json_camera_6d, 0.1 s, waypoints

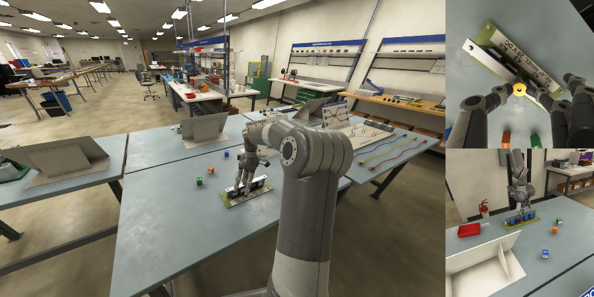R 138 174 834, 0 84 54, -46 48 -75, 22, tips 0 -25 175, 30 94 176, 0 21 177, -30 102 174. Base. Camera 696, 0 -84 -54
{"arm": {"position": [0.138, 0.174, 0.834], "rotation": [0.890, 0.243, -0.385, -0.455, 0.482, -0.749], "gripper": 0.022, "thumb": [0.000, -0.025, 0.175], "index": [0.030, 0.094, 0.176], "middle": [0.000, 0.021, 0.177], "ring": [-0.030, 0.102, 0.174]}, "base": [0.000, 0.000, 0.000]}

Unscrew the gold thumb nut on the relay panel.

{"arm": {"position": [0.138, 0.173, 0.835], "rotation": [0.945, 0.173, -0.277, -0.327, 0.511, -0.795], "gripper": 0.008, "thumb": [0.000, -0.013, 0.171], "index": [0.030, 0.094, 0.176], "middle": [0.000, 0.002, 0.170], "ring": [-0.030, 0.108, 0.170]}, "base": [0.000, 0.000, 0.000]}
